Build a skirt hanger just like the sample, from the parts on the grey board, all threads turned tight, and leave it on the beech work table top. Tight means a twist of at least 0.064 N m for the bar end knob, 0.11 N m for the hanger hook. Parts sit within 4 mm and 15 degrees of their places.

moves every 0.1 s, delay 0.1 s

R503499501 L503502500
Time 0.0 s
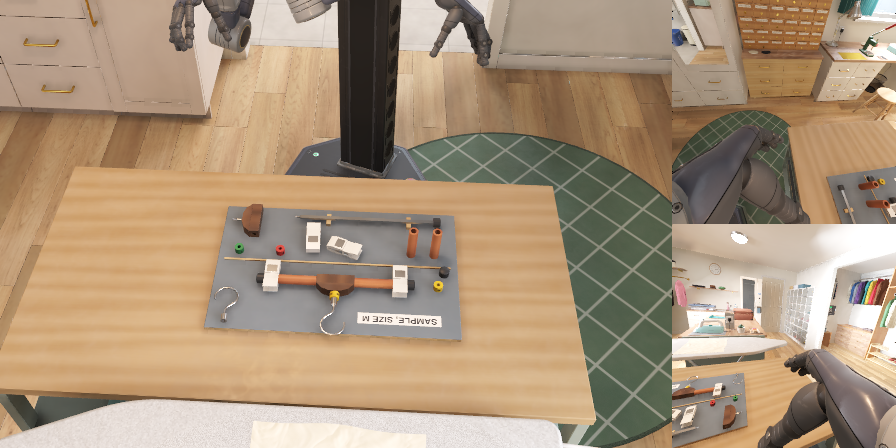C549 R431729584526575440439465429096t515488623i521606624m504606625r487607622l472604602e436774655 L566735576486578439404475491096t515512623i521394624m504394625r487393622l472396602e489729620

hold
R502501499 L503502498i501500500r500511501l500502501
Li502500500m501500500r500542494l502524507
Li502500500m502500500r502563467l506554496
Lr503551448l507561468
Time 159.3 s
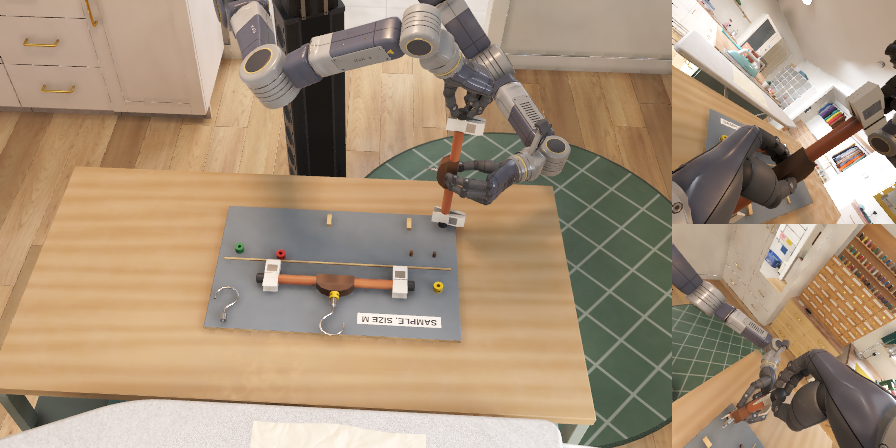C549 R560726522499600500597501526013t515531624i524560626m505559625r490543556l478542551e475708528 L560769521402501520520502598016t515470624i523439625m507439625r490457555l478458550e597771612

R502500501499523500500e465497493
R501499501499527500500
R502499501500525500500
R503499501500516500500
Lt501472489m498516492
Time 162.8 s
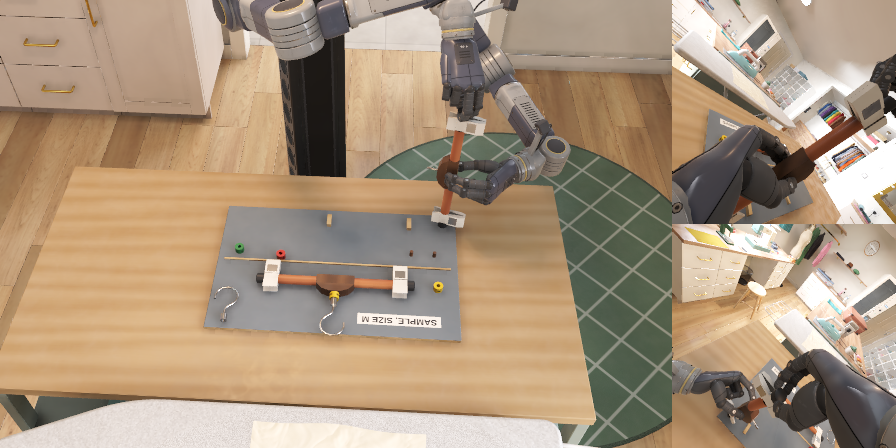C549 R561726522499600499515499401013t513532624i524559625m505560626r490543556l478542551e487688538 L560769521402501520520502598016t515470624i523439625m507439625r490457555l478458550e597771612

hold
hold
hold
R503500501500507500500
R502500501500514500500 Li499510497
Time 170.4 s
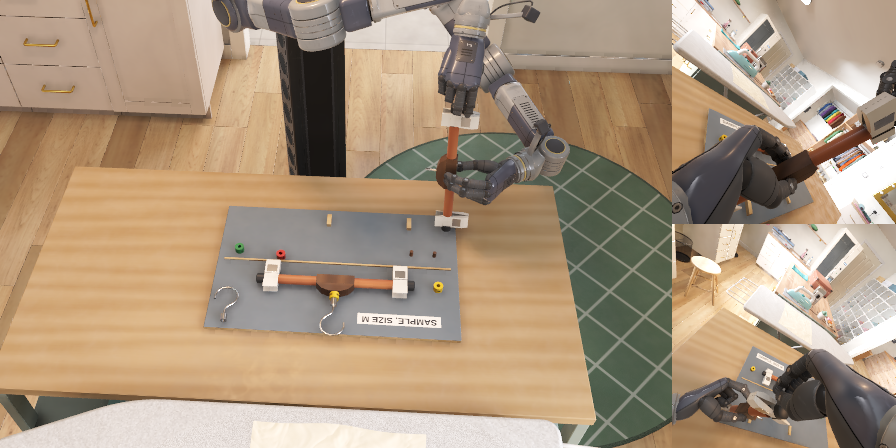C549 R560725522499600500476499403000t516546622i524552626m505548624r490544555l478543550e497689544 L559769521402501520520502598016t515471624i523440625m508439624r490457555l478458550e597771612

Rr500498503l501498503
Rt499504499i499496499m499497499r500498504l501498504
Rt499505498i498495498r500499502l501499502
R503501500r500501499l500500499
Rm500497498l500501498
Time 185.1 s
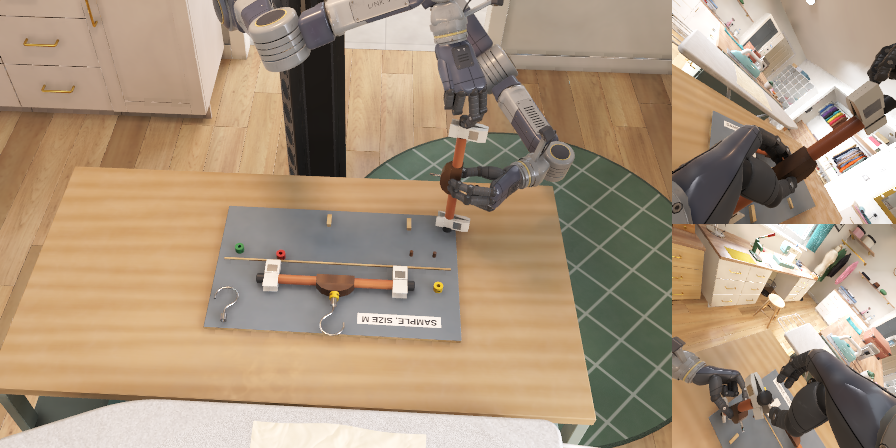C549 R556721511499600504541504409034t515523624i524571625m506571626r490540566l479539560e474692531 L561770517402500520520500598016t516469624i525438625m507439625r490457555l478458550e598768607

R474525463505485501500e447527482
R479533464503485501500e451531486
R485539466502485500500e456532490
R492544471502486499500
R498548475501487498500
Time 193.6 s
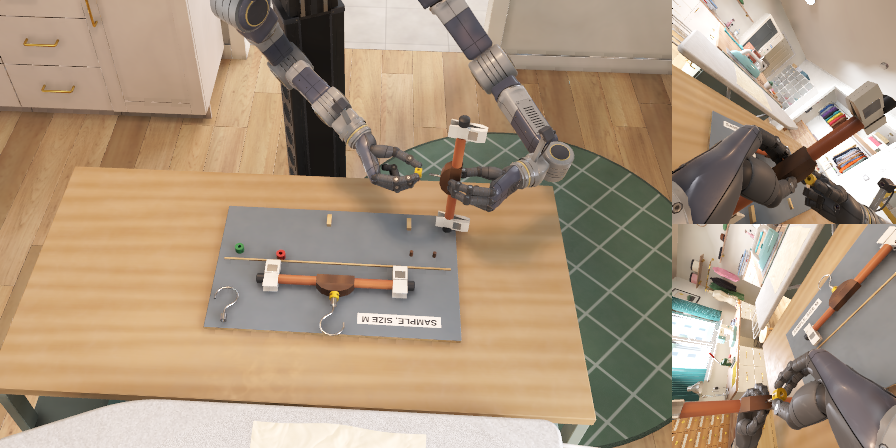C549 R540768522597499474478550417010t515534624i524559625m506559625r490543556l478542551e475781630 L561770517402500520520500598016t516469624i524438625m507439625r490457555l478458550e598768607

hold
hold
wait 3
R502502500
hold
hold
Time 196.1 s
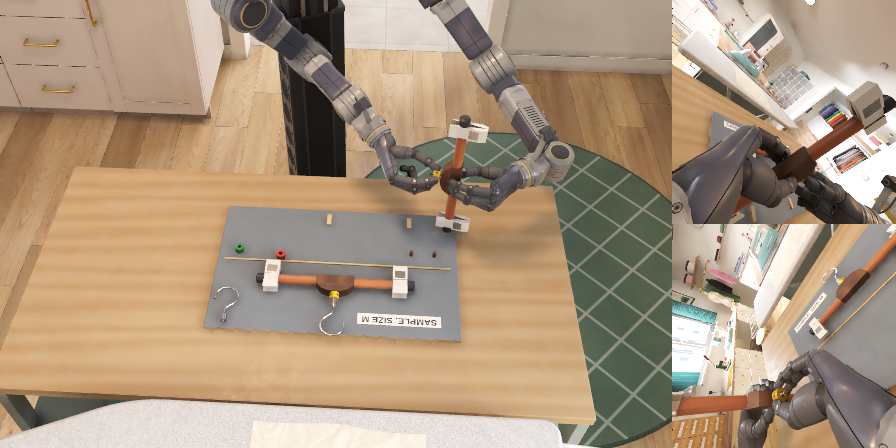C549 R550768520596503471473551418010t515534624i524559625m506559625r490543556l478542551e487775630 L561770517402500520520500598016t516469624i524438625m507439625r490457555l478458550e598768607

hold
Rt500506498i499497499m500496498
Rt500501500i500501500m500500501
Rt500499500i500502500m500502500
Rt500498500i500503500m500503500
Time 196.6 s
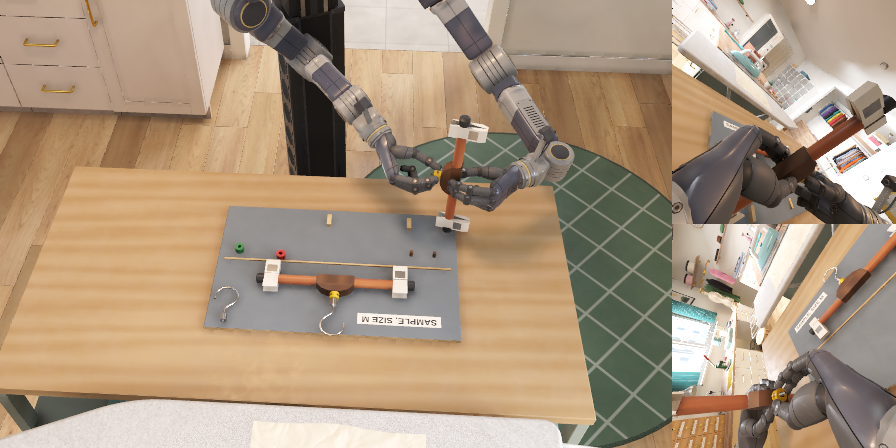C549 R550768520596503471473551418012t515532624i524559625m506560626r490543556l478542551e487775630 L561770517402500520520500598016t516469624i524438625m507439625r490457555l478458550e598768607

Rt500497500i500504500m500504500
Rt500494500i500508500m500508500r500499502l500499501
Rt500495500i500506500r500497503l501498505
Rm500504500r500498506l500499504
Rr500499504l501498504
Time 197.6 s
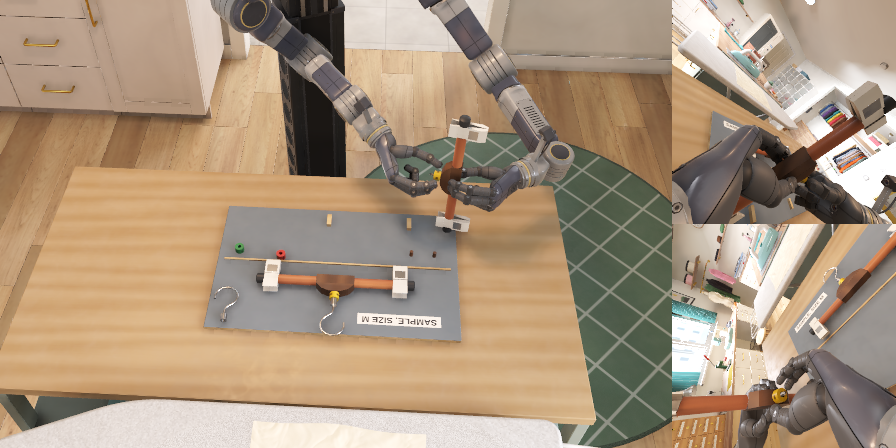C549 R550768520596502470473551418027t515526624i524568625m506568626r490540563l479539559e486776630 L561770517402500520520500598016t516469624i524438625m507439625r490457555l478458550e598768607

Rr500500502e475519483
R501502501e477517484
Rr500500501e481513487
R498501502
R492501504
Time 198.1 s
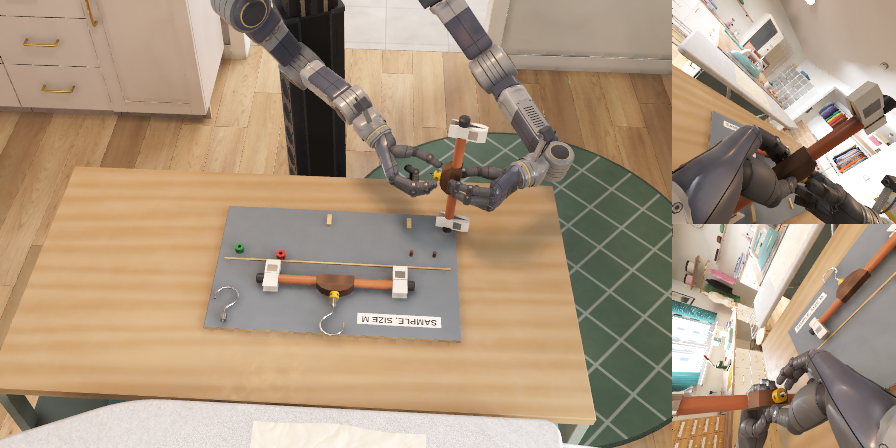C549 R550768520596503471473551418027t515526624i524568625m506568626r490540565l479539560e481779627 L561770517402500520520500598016t516469624i524438625m507439625r490457555l478458550e598768607

R487502506
R482502506
R482501506
R488501505e473511493
R495501503e477510491
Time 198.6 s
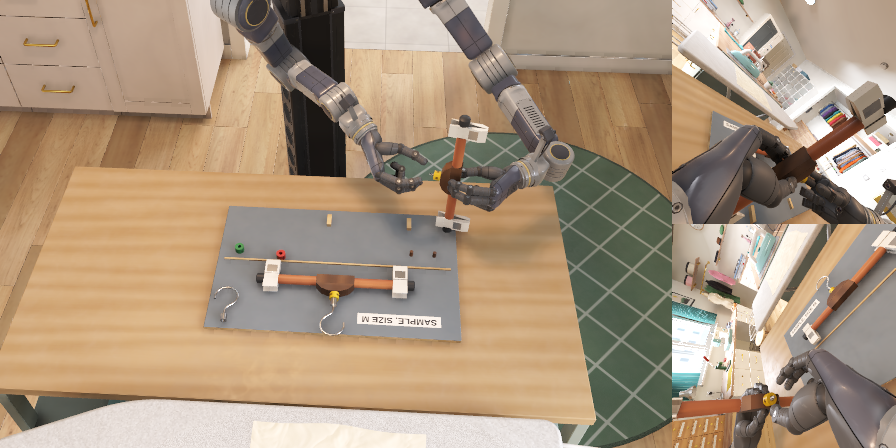C549 R540768523596502470473551418027t515526624i524568625m506568626r490540566l479539560e472782629 L561770517402500520520500598016t516469624i524438625m507439625r490457555l478458550e598768607

R499502501500500501500e483508490 Lt498474490m498517491
hold
hold
hold
Rt500499500i500502500
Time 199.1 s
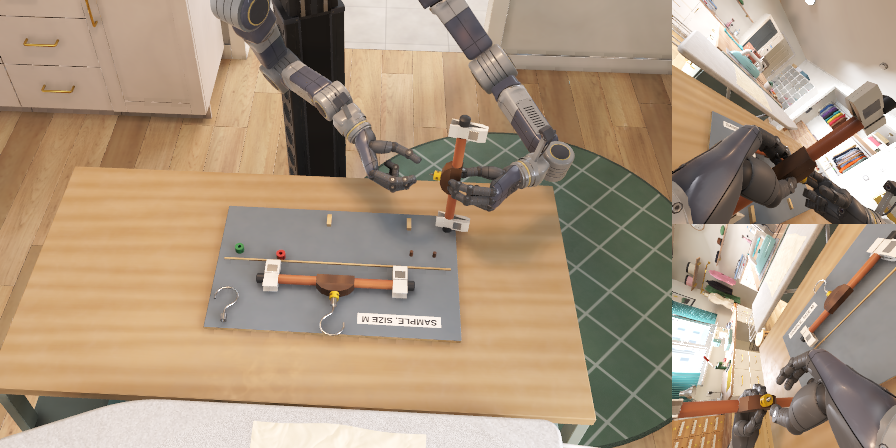C549 R539768524596503471473550418027t515526624i524568625m506568626r490540566l479539560e471782628 L561769517402500520520500598016t515470624i524438625m505439625r490457555l478458550e598768607

Rt500493501i499509502m500493495
Rt500481502i497522502m499481481
Rt501473501i495527501m500475462
Rt501473498i495527497m501483460
Rt500479497i494517496m501496471
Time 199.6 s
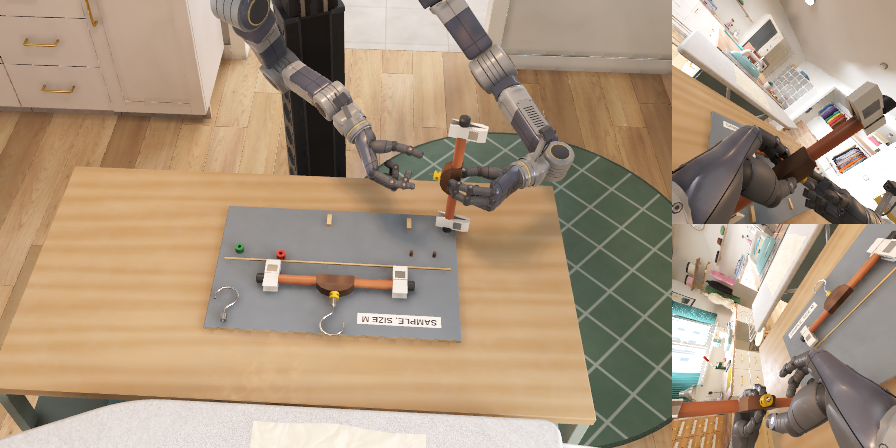C549 R539768524596503471473550418051t515504626i520594627m505545596r490540566l479539560e471782628 L561769517402500520520500598016t515470624i524438625m505439625r490457555l478458550e598768607

Rm501501486
Rm500501494
hold
R502502499499499501500t500511502i499494502
R499502496497496504500t500516501i499488502
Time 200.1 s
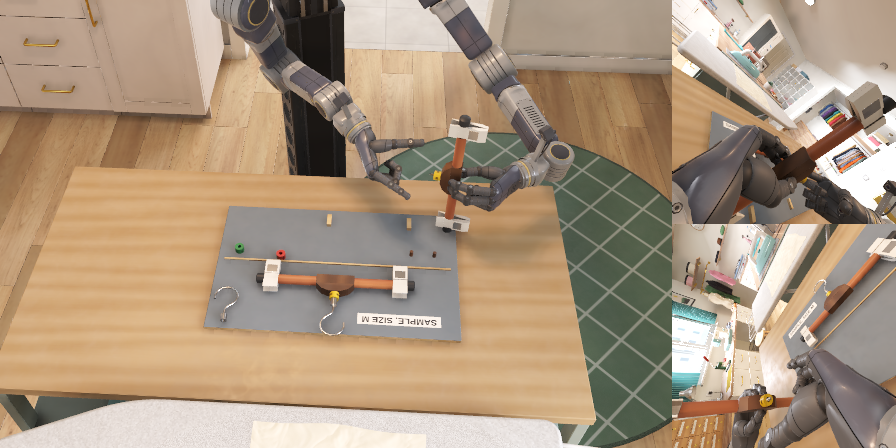C549 R539768524596503471474550418072t515488623i515606624m506544574r490540566l479539560e470783628 L561769517402500520520500598016t515470624i524438625m505439625r490457555l478458550e598768607

R493501492494491509500t500515498i500488501
R486500486489484515500t500510493i500489497
R481499481484478521500t500511487i500490491
R478498479480474524500t501510485i501487482
R476499480479472526500t501512489i501489486
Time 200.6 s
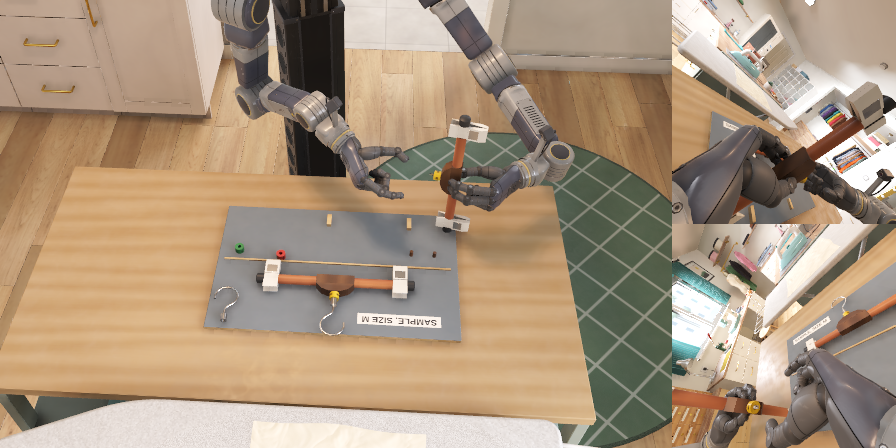C549 R530769517597525495488527404038t515511615i515585620m506544574r490540566l479539560e450790601 L561769517402500520520500598016t515470624i524438625m505439625r490457555l478458550e598768607

R476500480480471526500t502512494i502490491
R476500480480471526500i501490498
R475500480479472526500t501504499i501495499
R476501481479472526500t500500499i501495500
R477502482479472526500t499499500i500497500
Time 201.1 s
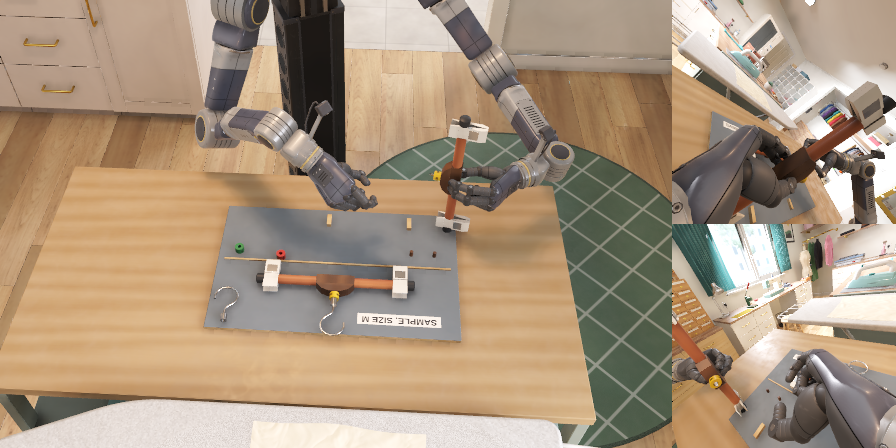C549 R515771507567571522537494407018t517524606i517570607m506544574r490540566l479539560e430778567 L561769517402500520520500598016t515470624i524438625m505439625r490457555l478458550e598768607

R478502483479472526500
R478502484479472526500t500503500 Li498513495
R477503484482475525500t500501500i500499500
R477505484488481523500t501503499i501496499m500500499r500500499l500501499
R476506483496493520500t501500500i500499500m500500501r500500501l500501500e486474486
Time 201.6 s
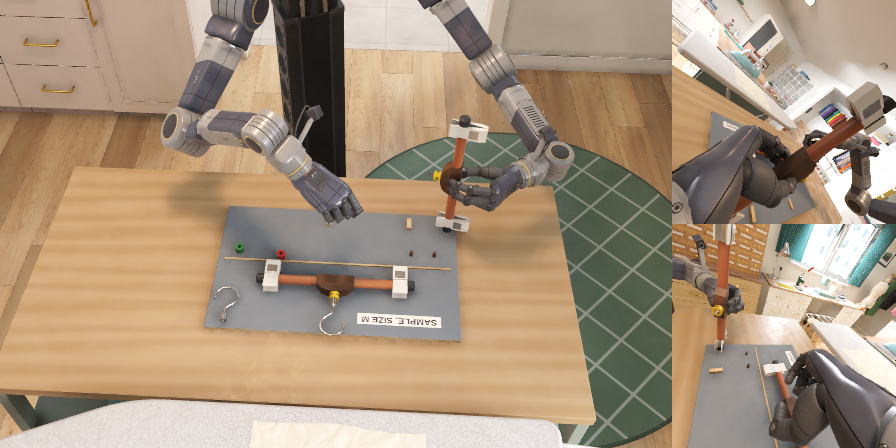C549 R499773497515598512581495441015t517525606i517567608m506544574r490540566l479539560e422759548 L561769517402500520520500598016t515470624i523439625m505439625r490457555l478458550e598768607

R475507481506509516500t500503499i500497499m500500499r499500500l500500499
R474508480514523513500t500501501i499502501m500500501r500500501l500500501
R474509480517532511500
R473510480517537510500
R472510480514539510500
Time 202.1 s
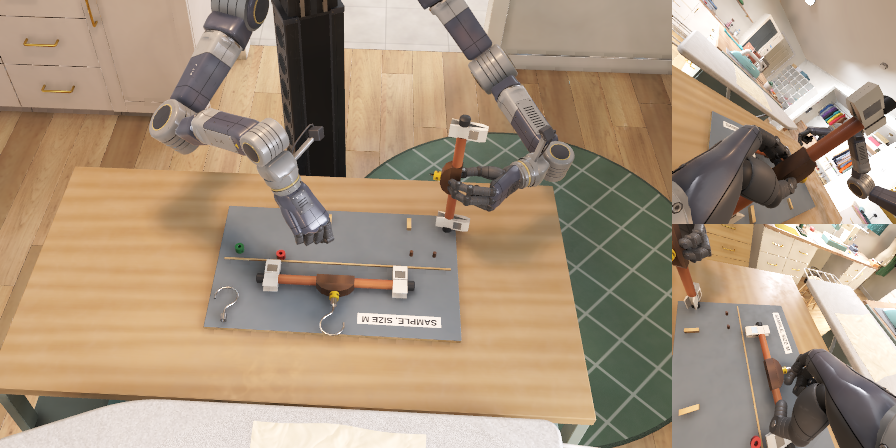C549 R484777487496595531555528421013t517527607i517567608m506544574r490540566l478539560e423749540 L561769517402500520520500598016t515470624i523439625m505439625r490457555l478458550e598768607

R472509481511540511500e497487495 Lt498473490
R472509482508540512500e498486494
R472509482506541513500e500489495
R473509483503541513500e501492496
R473508484499541513500e501494497
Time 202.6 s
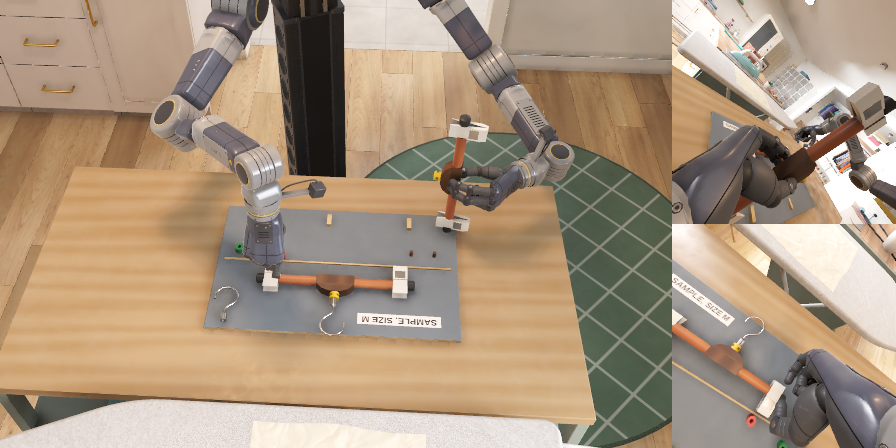C549 R468782476509588547479547414013t517527607i517567608m506544574r490540566l478539560e426742536 L561769517402500520520500598016t515470624i523439625m505439624r490457555l478458550e598768607

R473508485496540514500e503495497
R473509485494540514500e504496497
R475510486491540514500e505497497
R476511487489539515500
R477512487486537515500
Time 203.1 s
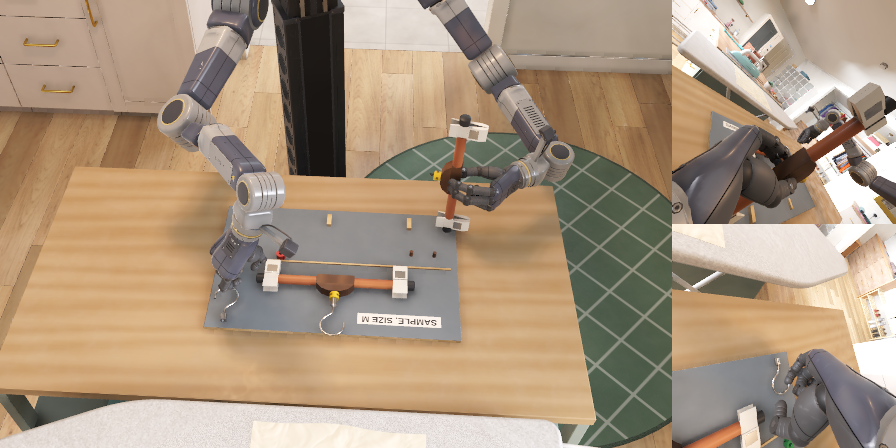C549 R453787466515595526415526454013t517527607i517567608m506544574r490540566l478539560e432740533 L561769517402500520520500598016t515470624i523439625m505439624r490457555l478458550e598768607

R479515489486534514500
R483520492488527512500
R489522495491518509500
R494519498494509504500
R498513500497504501500
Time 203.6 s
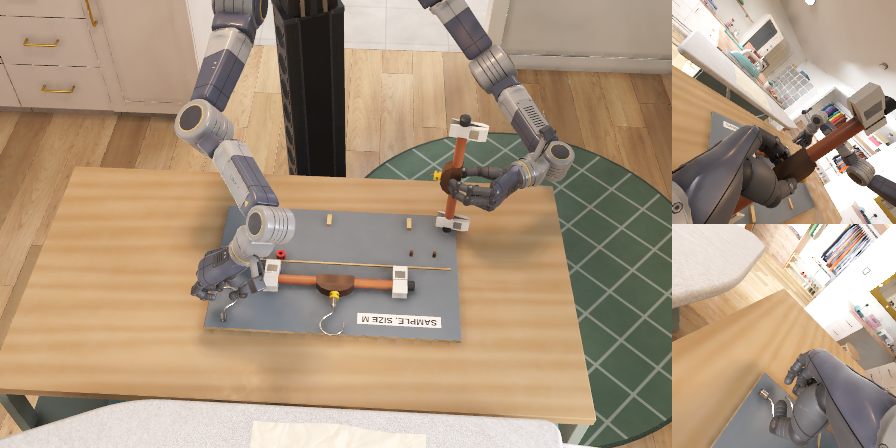C549 R442797460501600502400501498013t517527607i517567608m506544574r490540566l478539560e440743532 L561769517402500520520500598016t515470624i523439625m505439624r490457555l478458550e598768607

R499506501
hold
Lt498472489m501515493
hold
hold
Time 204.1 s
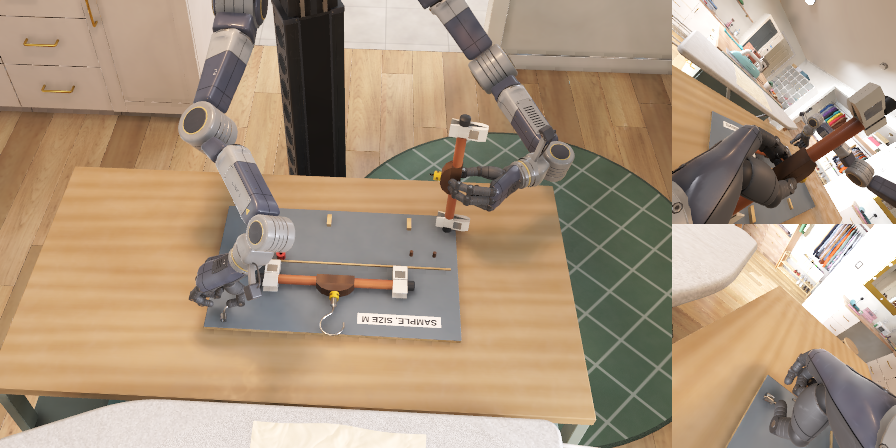C549 R441799459500600500400500501013t517527607i517567608m506544574r490540566l478539560e440744532 L561769517402500520520500598016t515470624i523439625m506439624r490457555l478458550e598768607

hold
R501499503
R501498503
R501499503
hold
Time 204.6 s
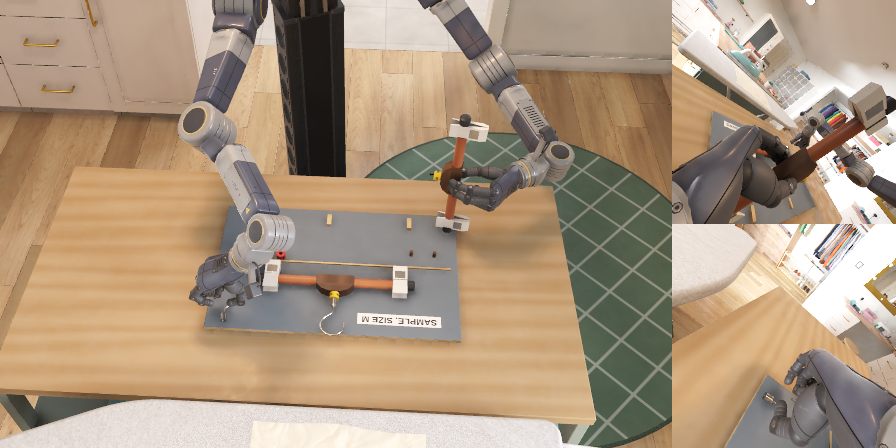C549 R442799459500600500400500500013t517527607i517567608m506544574r490540566l478539560e440744532 L561770517402500520520500598016t515470624i523439625m507439624r490457555l478458550e598768607

hold
R501503502
R501508502
R502514502
R502518502501499501500
R502518503
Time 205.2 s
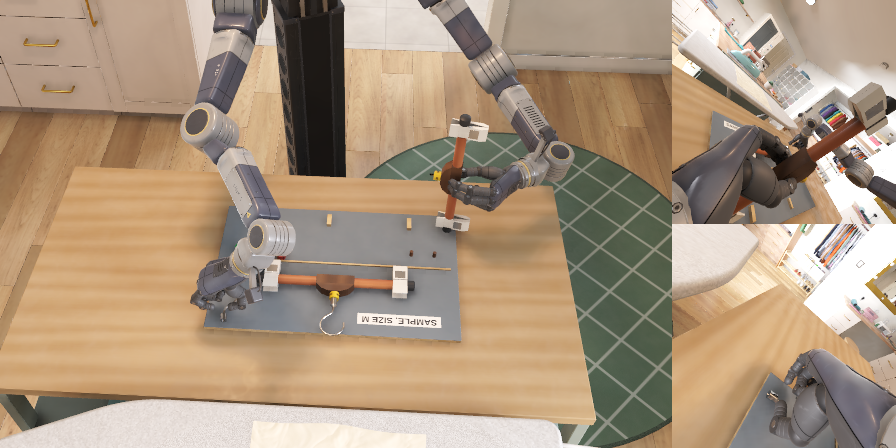C549 R442804459500600501400500500013t517527607i517567608m506544574r490540566l478539560e442745532 L561770517402500520520500598016t515470624i523439625m507439624r490457555l478458550e598768607

R501515503500500500500
R501512503
R501510503
R501507503
R501504502 Lt499472489m498514494
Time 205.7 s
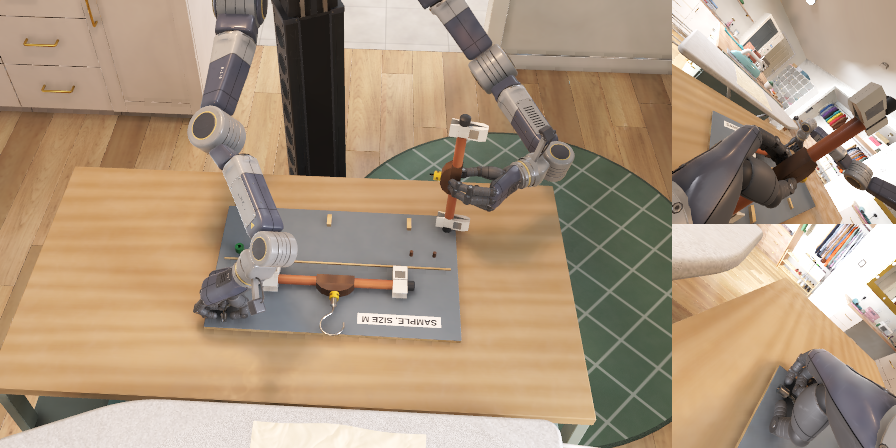C549 R442810459500600501400500500013t517527607i517567608m506544574r490540566l478539560e444747533 L561770517402500520520500598016t515470624i523439625m507439624r490457555l478458550e598768607

hold
hold
hold
Rt501505500i501495501
hold
hold
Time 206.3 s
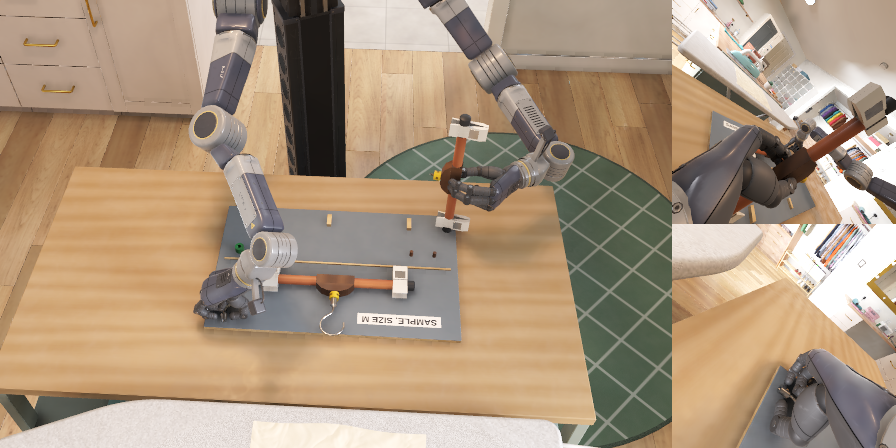C549 R442811459500600500400500500008t517530606i518563607m506544574r490540566l478539560e444747533 L561770517402500520520500598016t515470624i523439625m506439625r490457555l478458550e598768607

Rt500502500i500495500
hold
Rt500502500i500496500
Rt500503500i500496501
Ri500496501
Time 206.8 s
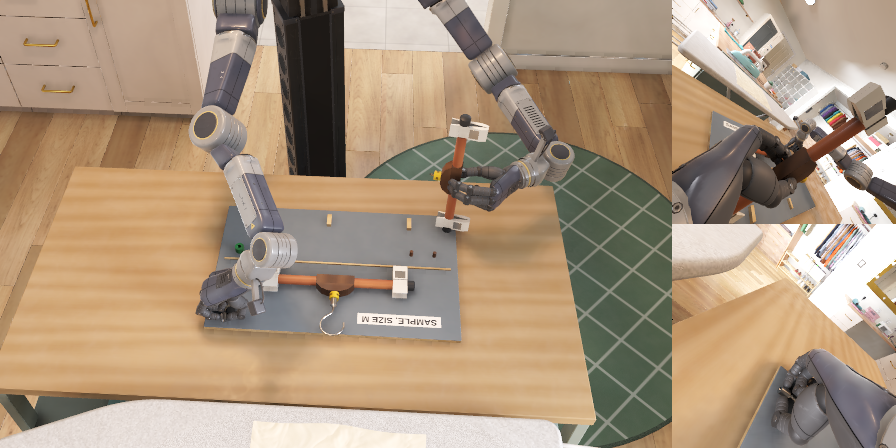C549 R442811459500600500400500500003t518533606i518559607m506544574r490540566l478539560e444747533 L561770517402500520520500598016t515470624i523439625m506439625r490457555l478458550e598768607

Rt500501499i500498499m500500499l501500499
Rt501507496i502493496m500500497r500500497l501500498
Rt502513493i503488493l501500497
Rt502514493i503488493m500500497r500500497
Rt502514493i500488494m500500497r500500497l500500497 Lt500472489i498512496m499515493
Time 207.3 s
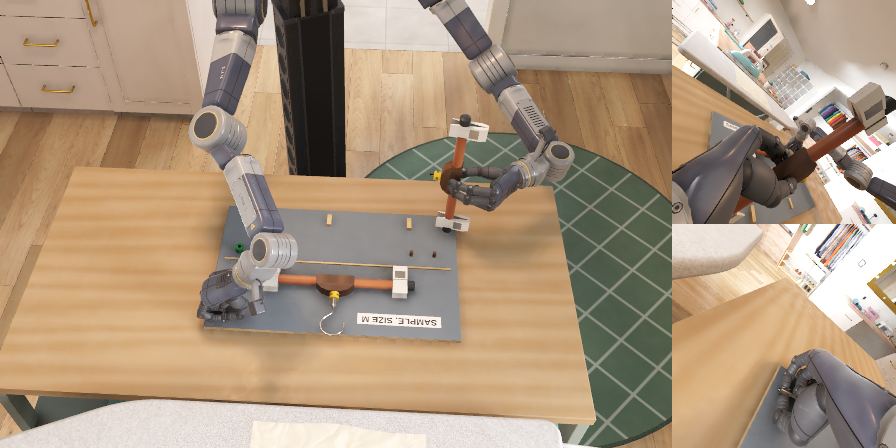C549 R442811459500600500400500500000t517535605i525555606m506544571r491540563l479539557e445747533 L561770517402500520520500598016t515470624i523439625m506439625r490457555l478458550e598768607

Rt502514493m500500497
Rt504513493m500500497r500500497l500500498
Ri499488494m500500497r499500497l500501498
hold
R500499504m500500497r500501497l500501498
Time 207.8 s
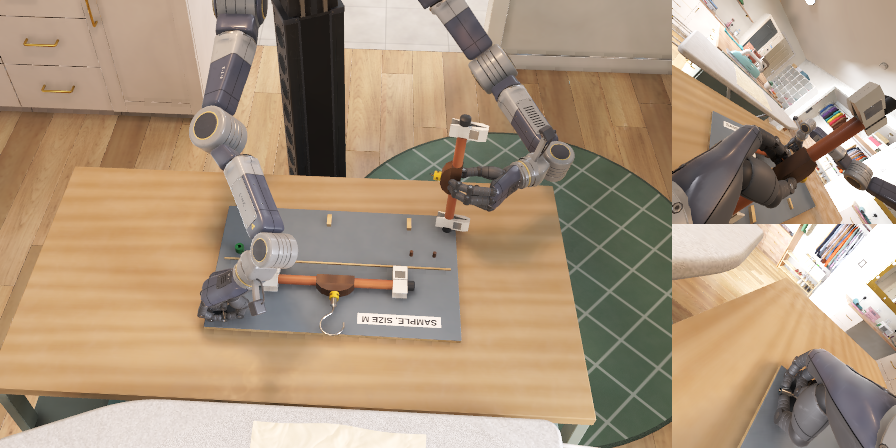C549 R442811459500600500400500500000t517535605i519556606m506544567r490540559l479540554e445747533 L561770517402500520520500598016t515470624i523439625m506439625r490457555l478458550e598768607

R500496504
R502488504t503514492m500500497r500501498l500501498
R504478504500499499500e487490498
R510471505500497497500
R520468508502495495500m500501499r500501499
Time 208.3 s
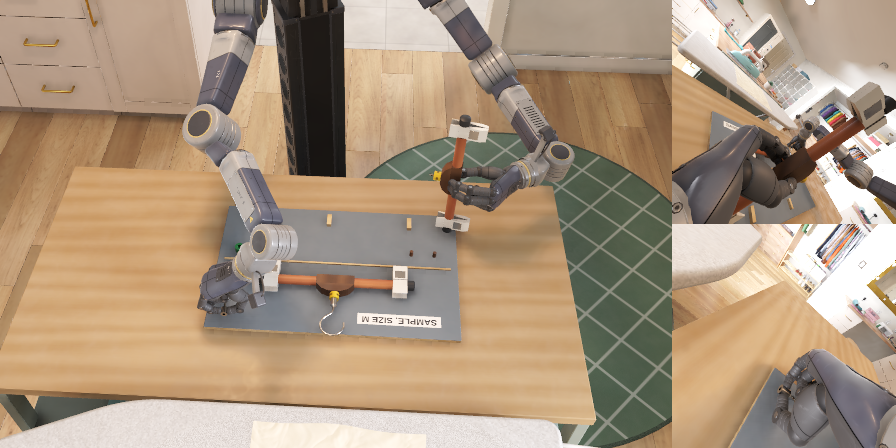C549 R444802460502600500400502498000t519535606i519556607m506544563r490541557l478542551e440745533 L561770517402500520520500598016t515470624i523439625m506439625r490457555l478458550e598768607

R533470512504491493500
R543474515505486490500
R550479517506483487500
R553484519507481486500e498499499
R553487521508480487500e499498499
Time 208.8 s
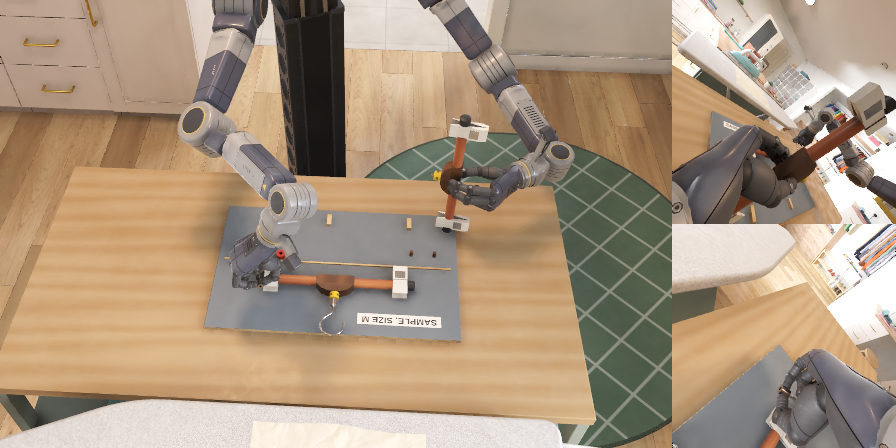C549 R468789468520597513407523473000t519535606i519556607m506545562r490542556l478542551e440744532 L561770517402500520520500598016t515470624i523439625m506439625r490457555l478458550e598768607

R551487523509479487500e501500500
R550488527509479487500e501502501
R548489531510479488500e501504502
R546489535510479489500e501505502
R543489538510479489500e498502501
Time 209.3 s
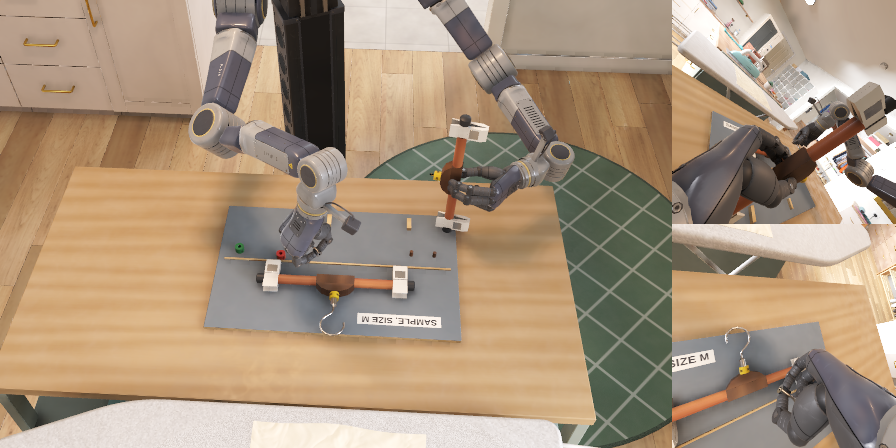C549 R495782485531586540432549446000t519535606i519556607m506545562r490542556l478542551e446744531 L561770517402500520520500598016t515470624i523439625m506439625r490457555l478458550e598768607

R541489540510479489500e491492498
R539490542511479490500e487483495
R538491544511479491500e489479493
R538491545512480492500e492476493
R539491543511482493500e499479494
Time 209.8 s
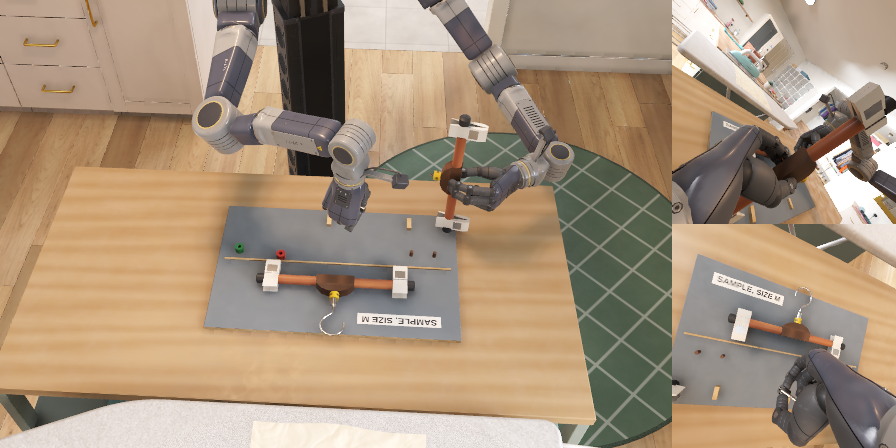C549 R516775509523570567467571437000t519535606i519556607m506545562r490542556l478542551e449735528 L561770517402500520520500598016t515470624i523439625m506439625r490457555l478458550e598768607

R541491540509485494500e505484496
R542493534507490496500e512491498
R543494524504494498500e518496500
R538496514502497499500e515498501
R528498506
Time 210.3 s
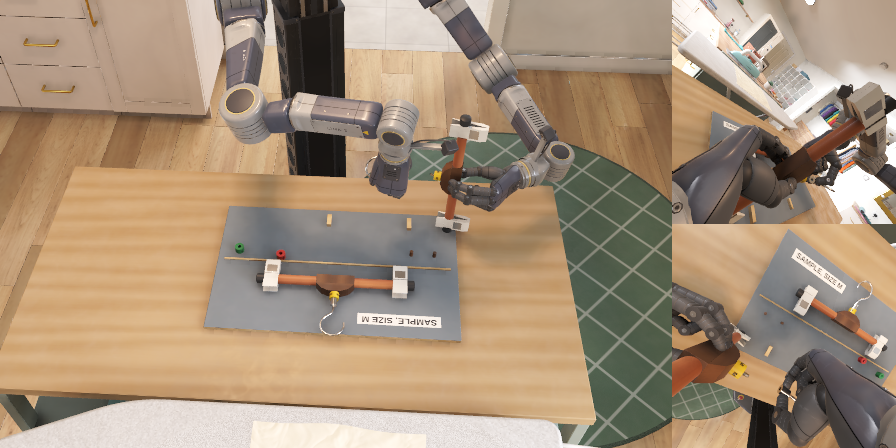C549 R537771525514561578483579441000t519535606i519556607m506545562r490542556l478542551e465728527 L561770517402500520520500598016t515470624i523439625m506439625r490457555l478458550e598768607

R516500502
hold
hold
R501501500
hold
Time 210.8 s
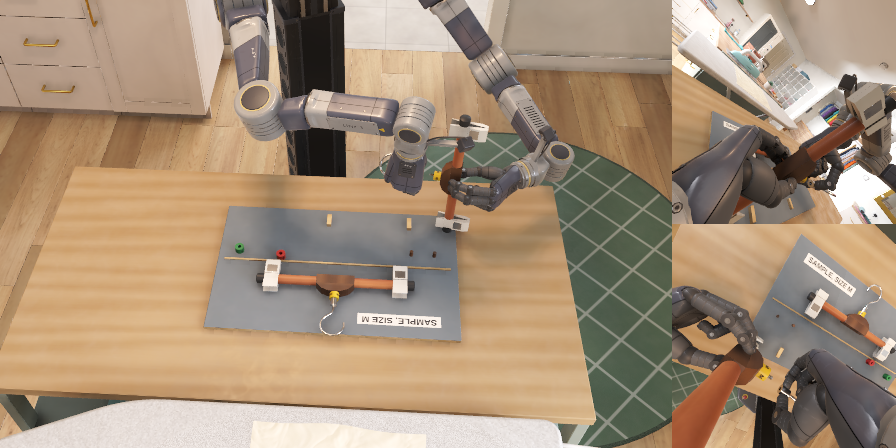C549 R541771526515561578483579441000t519535606i519556607m506545562r490542556l478542551e469728527 L561770517402500520520500598016t515470624i523439625m506439625r490457555l478458550e598768607

hold
R503500500498500500500
R505500498496500500500
R507500496494499501500
R509500495492499501500 Lt501472489
R509500496493499501500
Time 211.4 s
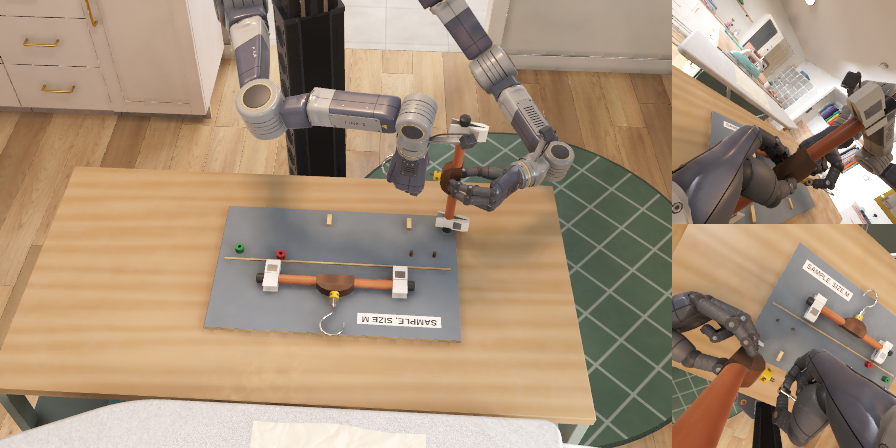C549 R543770524514566573483575436000t519535606i519556607m506545562r490542556l478542551e471726528 L561770517402500520520500598016t515470624i523439625m506439625r490457555l478458550e598768607

R506501497495499501500
R503501499497499500500
Rt501514493r499501500
R501501500
hold
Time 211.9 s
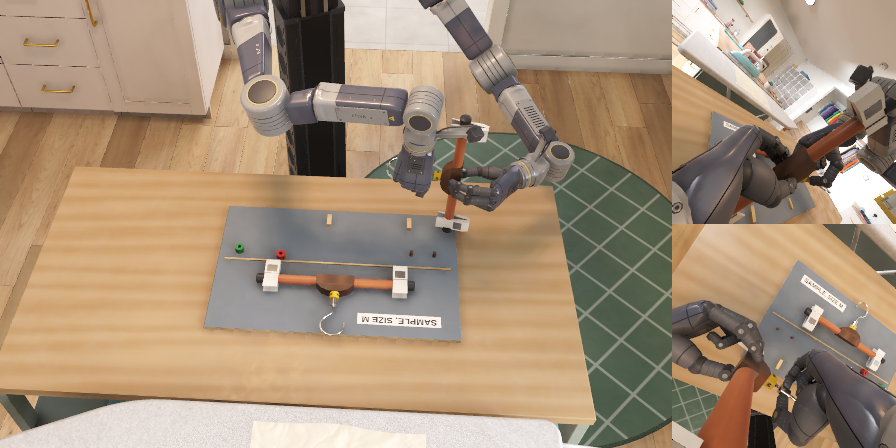C549 R544770523513571569484570431000t518535606i519556607m506545562r490542556l478542551e472725528 L561770517402500520520500598016t515470624i523439625m506439625r490457555l478458550e598768607

hold
hold
R502501500
R502502499
hold
hold
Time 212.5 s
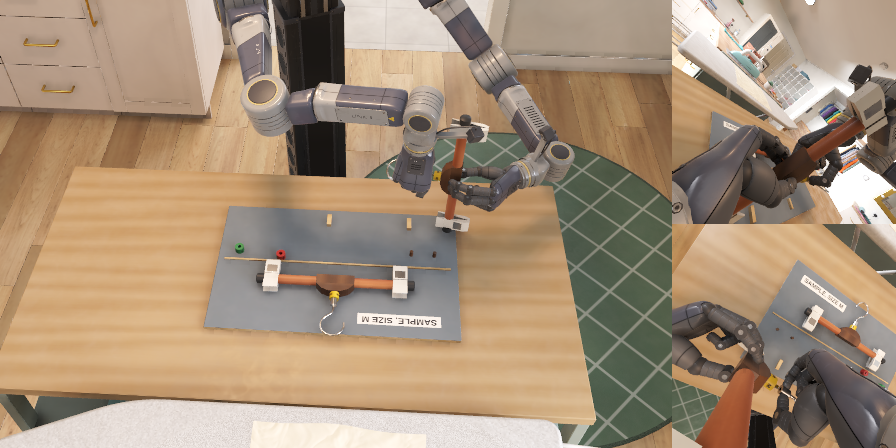C549 R545771523513571569484570431000t518535606i519556607m506545562r490543556l478542551e472725528 L561770517402500520520500598016t515470624i523439625m506439625r490457555l478458550e598768607

hold
R502501501500501502500
R502500501500501503500
R503500501500500503500
R503500500501500503500
R503500500501501503500
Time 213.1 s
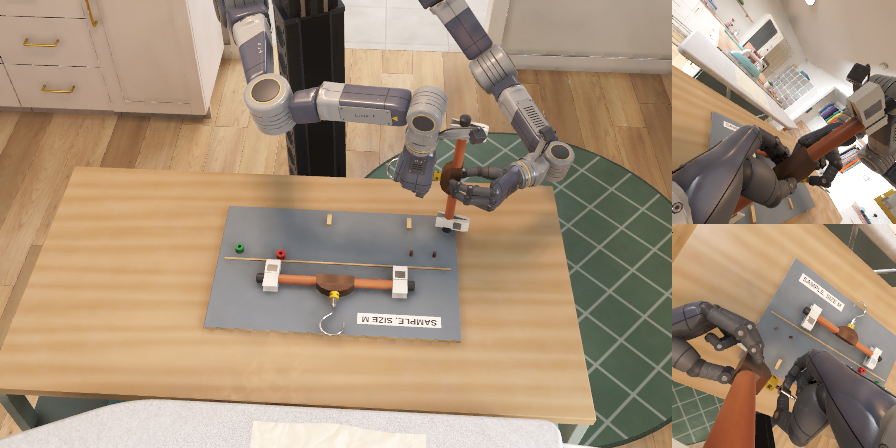C549 R545771523510571569481570431000t518535606i519556607m506545562r490543556l478542551e475724528 L561770517402500520520500598016t515470624i523439625m506439625r490457555l478458550e598768607

R504501500
R504501500
R504501500
hold
hold
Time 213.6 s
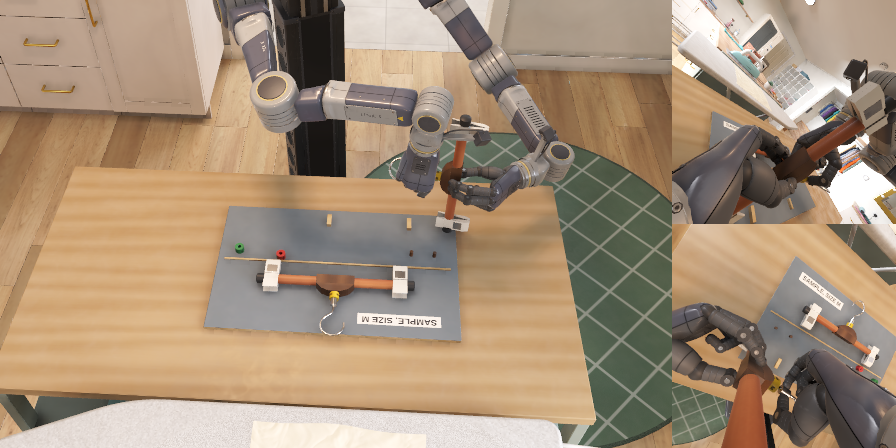C549 R546771523510571570479570432000t518535606i519556607m506545562r490543556l478542551e477724529 L561770517402500520520500598016t515470624i523439625m506439625r490457555l478458550e598768607

hold
R502501500
R503501500500499501500
R504501499
R504501499
R504501500
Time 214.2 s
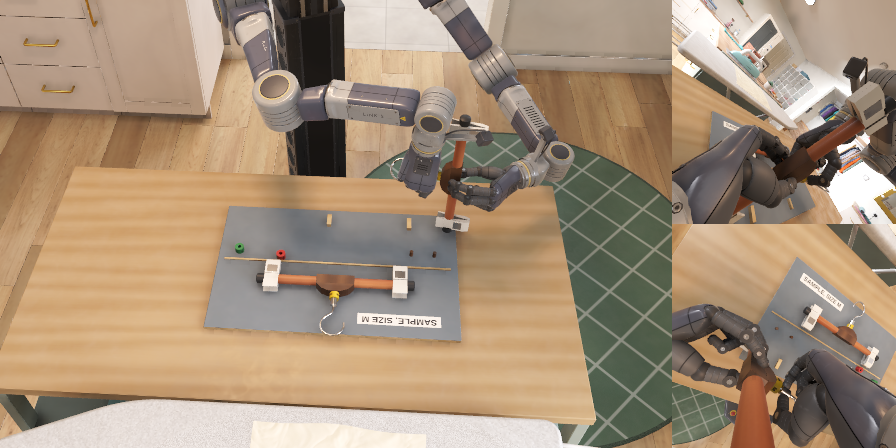C549 R547771523509571570479570431000t518535606i519556607m506545562r490543556l478542551e478723529 L561770517402500520520500598016t515470624i523439625m506439625r490457555l478458550e598768607

R503501500
hold
hold
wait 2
R503501500502499500500
R503501500504499500500
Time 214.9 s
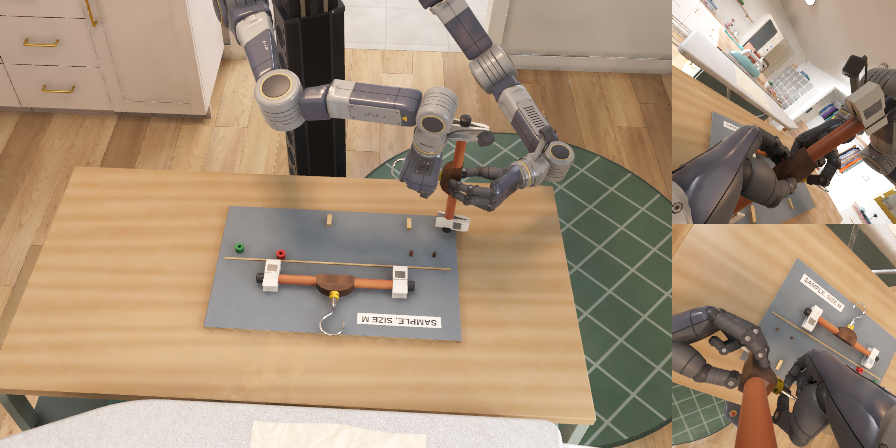C549 R547770522508571570479570432000t518535606i519556607m506545562r490543556l478542551e479723530 L561770517402500520520500598016t515470624i523439625m506439625r490457555l478458550e598768607

R503502500509500498500
R502502500515500496500
R501502500518500496500
R502502500519500496500
R502502500519500495500
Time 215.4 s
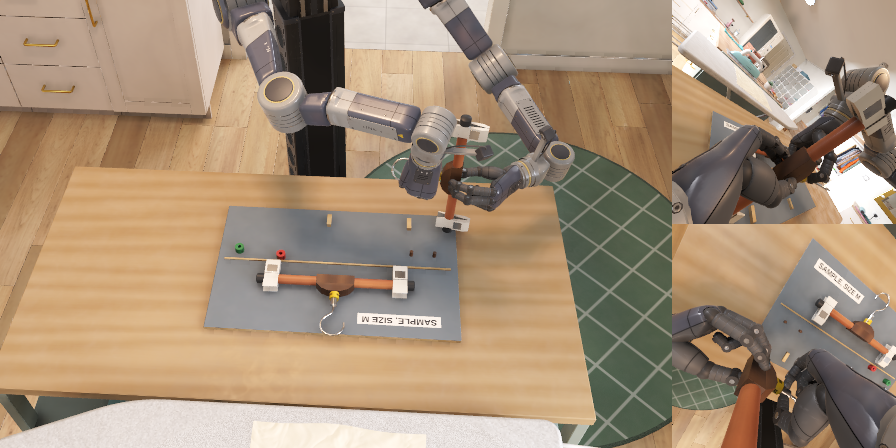C549 R547770523512552585484585450000t517535606i519556607m506545562r490543556l478542551e482727531 L561770517402500520520500598016t515470624i523439625m506439625r490457555l478458550e598768607

R502502500517500496500
R501502500512500498500
R501501501506500499500
R501501501
R500501500
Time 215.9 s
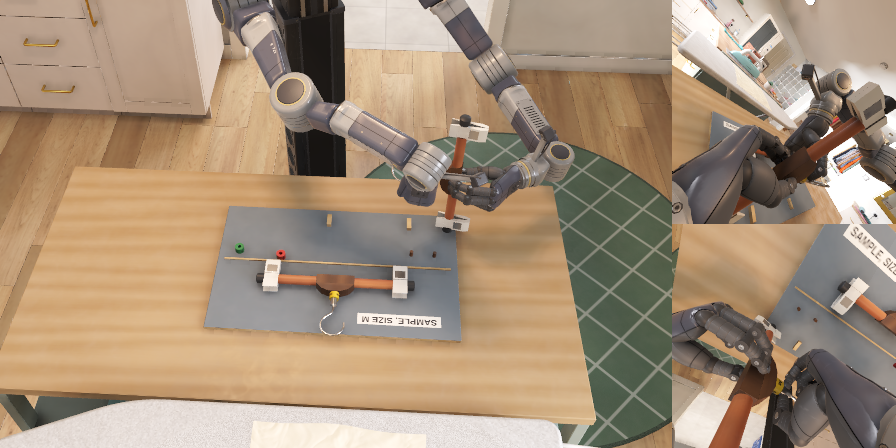C549 R547769524514531594489595471000t517535606i519556607m506545562r490543556l478542551e486728533 L561770517402500520520500598016t515470624i523439625m506439625r490457555l478458550e598768607

hold
hold
hold
Rt501507497i501493497
Rt500501500i500499500
Rt500499500i500501500
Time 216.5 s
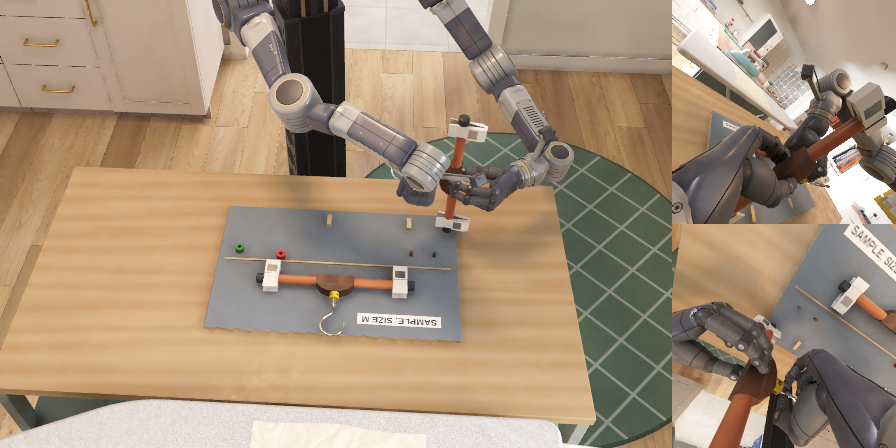C549 R547769523514531594488595471001t518535606i519556607m506545562r490543556l478542551e485728533 L561770517402500520520500598016t515470624i523439625m506439625r490457555l478458550e598768607

Rt500498500i500503500
R502501500t500496499i500503499
Rt500494498i499509500m500499503r500499502l500499501
Rt499491501i498510500m500499507r500499504l500499504
Rt500495501i499507501m500499509l500499503
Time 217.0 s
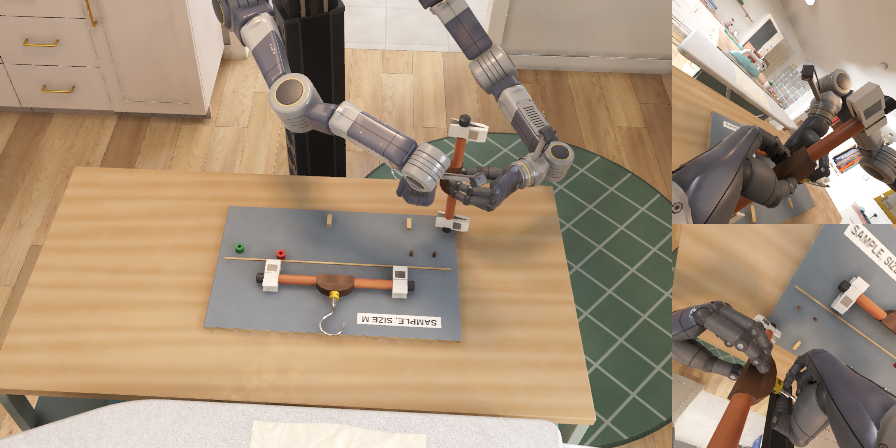C549 R547769524514531594488595471010t517529605i518564607m506544564r490542557l478541552e485728533 L561770517402500520520500598016t515470624i523439625m506439625r490457555l478458550e598768607

Rt500498501r500499506l501499505
Rm500500505l501499504
Rr500499505
Rr500500502l500500502
Rr500500502
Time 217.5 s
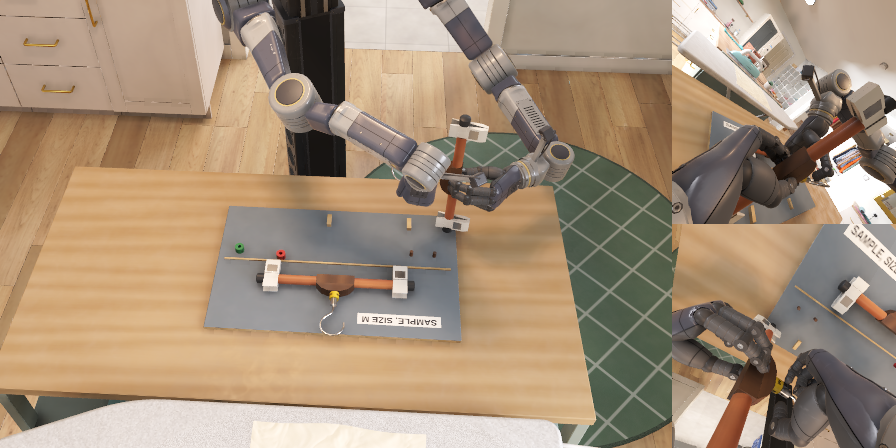C549 R547769524514531594488595471016t517525606i517568608m506543574r490541565l478540559e485728533 L561770517402500520520500598016t515470624i523439625m506439625r490457555l478458550e598768607

Rl501500501
R501500499499500500500
R500499496496500501500
R497495492491500502500
R494490488486500504500e471489487
R488487485482500505500e465486485
